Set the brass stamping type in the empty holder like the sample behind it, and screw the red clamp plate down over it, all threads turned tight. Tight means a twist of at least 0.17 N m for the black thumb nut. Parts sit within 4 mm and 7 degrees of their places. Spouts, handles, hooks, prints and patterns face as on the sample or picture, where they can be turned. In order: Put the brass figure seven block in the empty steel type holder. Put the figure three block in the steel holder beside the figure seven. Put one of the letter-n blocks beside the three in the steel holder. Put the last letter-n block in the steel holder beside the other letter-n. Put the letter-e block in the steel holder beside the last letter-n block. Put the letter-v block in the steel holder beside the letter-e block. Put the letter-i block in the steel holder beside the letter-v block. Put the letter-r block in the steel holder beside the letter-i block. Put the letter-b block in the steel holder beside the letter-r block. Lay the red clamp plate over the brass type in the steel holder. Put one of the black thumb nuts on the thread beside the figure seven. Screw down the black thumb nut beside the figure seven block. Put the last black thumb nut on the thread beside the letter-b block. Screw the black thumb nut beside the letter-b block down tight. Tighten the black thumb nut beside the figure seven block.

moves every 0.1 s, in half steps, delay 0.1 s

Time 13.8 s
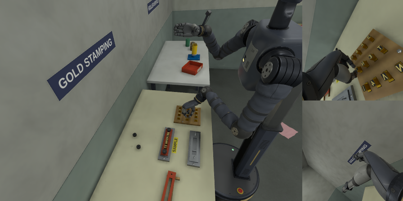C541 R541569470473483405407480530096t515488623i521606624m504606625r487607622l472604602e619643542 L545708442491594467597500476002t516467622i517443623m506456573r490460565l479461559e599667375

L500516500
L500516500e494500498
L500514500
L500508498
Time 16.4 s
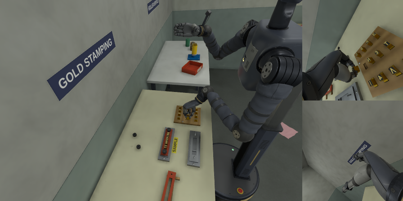C541 R541570471473483405407480530096t515488623i521606624m504606625r487607622l472604602e619643542 L545703435491594467597500476003t515467624i516441625m506456566r491460558l479460553e598667371

L497488402e505484408
L497496402e511478406
L497500402m500499498r500499499l500499499e515472406
L497500402e515466406
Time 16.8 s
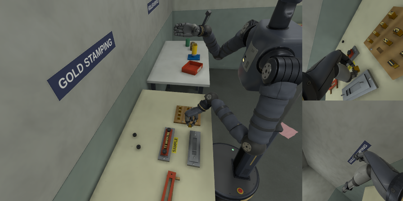C541 R541569470473483405407480530096t515488623i521606624m504606625r487607622l472604602e619643542 L544701414491594467597500476003t515467624i516441625m506456564r490459557l478459551e600664351

L497500402e513458408
L497500402r500498499e513450410
L497500402e513442410
L499500406e511438416
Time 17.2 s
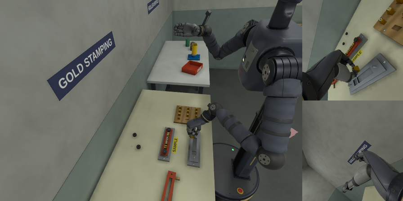C541 R541569470473483405407480530096t515488623i521606624m504606625r487607622l472604602e619643542 L544701392491594467597500476004t515467624i516441625m506455562r490457556l478458551e604655330

L499504414e507436426
L497508432
L497514456
L500514478
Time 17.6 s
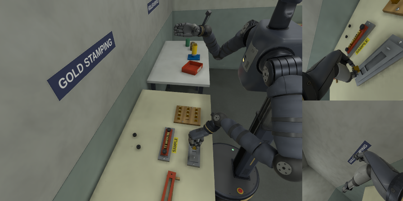C541 R541569470473483405407480530096t515488623i521606624m504606625r487607622l472604602e619643542 L544702375491594467597500476004t515467624i516441625m506455562r490457556l478458551e606642314

hold
L500500500
hold
hold
L500510498
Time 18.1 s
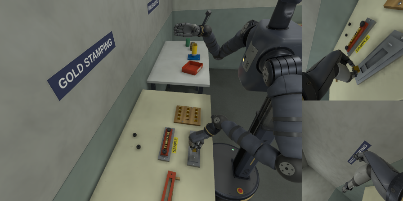C541 R541569470473483405407480530096t515488623i521606624m504606625r487607622l472604602e619643542 L544704374492594467597500476004t515467624i516441625m506455562r490457556l478458551e606640312

L500518498500498502500
L502522498
L502522498500498502500
L500520498
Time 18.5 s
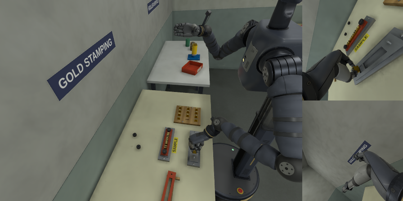C541 R541570470473483405407480530096t515488623i521606624m504606625r487607622l472604602e619643542 L544708373491594467597501477004t515467624i516441625m506455562r490457556l478458551e607641313

L500516500
L500514500
L500512498
L500506498
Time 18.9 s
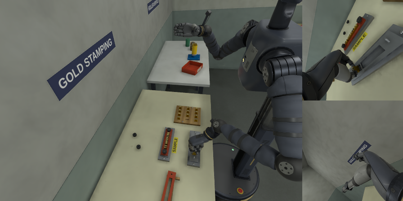C541 R541570470473483405407480530096t515488623i521606624m504606625r487607622l472604602e619643542 L543711373491594466597502477004t515467624i516441625m506455562r490457556l478458551e608642315

hold
L500500500
hold
Lt502492498i501507498
Lt500497499i500503499
L500498500t500501500i500499500
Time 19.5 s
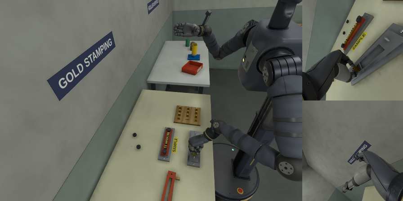C541 R541569470473483405407480530096t515488623i521606624m504606625r487607622l472604602e619643542 L543712373491594466597502477004t515467624i516441625m506455562r490457556l478458551e608642315

Lt500502500i500498500
Lt500503500i500497500
Lt500504500i500496500
Lt500505500i500494500m500501505r500502504l500501504
